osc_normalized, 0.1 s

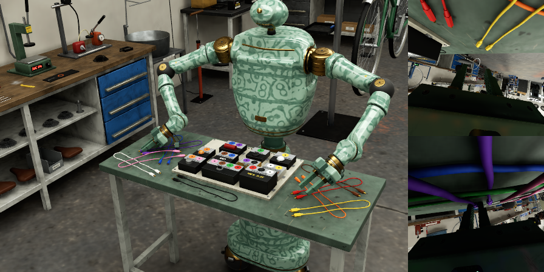R 462 -458 875, 57 -59 -56, 72 69 0, 11. L 544 381 952, 64 -51 -57, 62 79 -1, 40. Base. Camera 1938 888 1877, -75 -51 -43, -54 84 -5

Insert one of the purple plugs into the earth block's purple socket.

[0.000, 0.000, 0.000, 0.000, 0.000, 0.000, 1.00, 0.012, -0.006, -0.020, 0.007, -0.014, -0.079, 0.28, 0.000, 0.000, 0.000]
